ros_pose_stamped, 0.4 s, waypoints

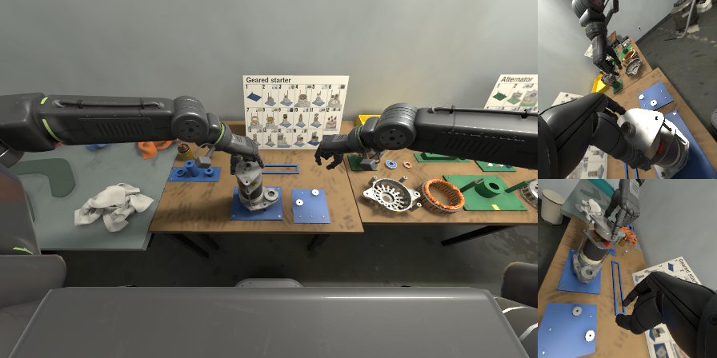R 449 -162 216, 0 0 -100, 58 82 0, 7, tips 12 26 104, 13 53 105, 6 37 62, -9 34 55, -18 33 50. L 431 58 223, 0 -1 -100, -26 97 -1, 51, tips 13 4 105, 13 -81 106, 5 -38 52, -9 -36 47, -18 -35 42. Base. Head 0 56. Camera 125 0 626, 56 0 -83, 0 -100 0
right_pose: {position: {x: 0.4494, y: -0.1615, z: 0.2163}, orientation: {x: -0.303, y: -0.953, z: -0.001, w: 0.000}}
right_gripper: {position: 0.0065}
right_thumb: {thumb_x: 0.0120, thumb_y: 0.0257, thumb_z: 0.1038}
right_index: {index_x: 0.0130, index_y: 0.0531, index_z: 0.1050}
right_middle: {middle_x: 0.0055, middle_y: 0.0365, middle_z: 0.0620}
right_ring: {ring_x: -0.0085, ring_y: 0.0335, ring_z: 0.0553}
right_little: {little_x: -0.0183, little_y: 0.0326, little_z: 0.0503}
left_pose: {position: {x: 0.4310, y: 0.0578, z: 0.2232}, orientation: {x: 0.132, y: -0.991, z: 0.003, w: 0.001}}
left_gripper: {position: 0.0510}
left_thumb: {thumb_x: 0.0130, thumb_y: 0.0043, thumb_z: 0.1049}
left_index: {index_x: 0.0129, index_y: -0.0805, index_z: 0.1064}
left_middle: {middle_x: 0.0055, middle_y: -0.0382, middle_z: 0.0525}
left_ring: {ring_x: -0.0087, ring_y: -0.0357, ring_z: 0.0470}
left_little: {little_x: -0.0184, little_y: -0.0353, little_z: 0.0424}
base: {forward: 0.0000, left: 0.0000, turn_left: 0.000}
head: {pan: 0.000, tilt: 0.978}

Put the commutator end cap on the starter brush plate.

right_pose: {position: {x: 0.4493, y: -0.1614, z: 0.2164}, orientation: {x: -0.303, y: -0.953, z: -0.001, w: 0.000}}
right_gripper: {position: 0.0064}
right_thumb: {thumb_x: 0.0122, thumb_y: 0.0262, thumb_z: 0.1039}
right_index: {index_x: 0.0129, index_y: 0.0530, index_z: 0.1050}
right_middle: {middle_x: 0.0055, middle_y: 0.0366, middle_z: 0.0622}
right_ring: {ring_x: -0.0085, ring_y: 0.0333, ring_z: 0.0556}
right_little: {little_x: -0.0181, little_y: 0.0325, little_z: 0.0504}
left_pose: {position: {x: 0.4308, y: 0.0582, z: 0.2122}, orientation: {x: 0.133, y: -0.991, z: 0.003, w: 0.001}}
left_gripper: {position: 0.0360}
left_thumb: {thumb_x: 0.0130, thumb_y: -0.0106, thumb_z: 0.1069}
left_index: {index_x: 0.0132, index_y: -0.0662, index_z: 0.1083}
left_middle: {middle_x: 0.0055, middle_y: -0.0382, middle_z: 0.0524}
left_ring: {ring_x: -0.0090, ring_y: -0.0351, ring_z: 0.0470}
left_little: {little_x: -0.0181, little_y: -0.0354, little_z: 0.0422}
base: {forward: 0.0001, left: 0.0000, turn_left: 0.000}
head: {pan: 0.001, tilt: 0.976}
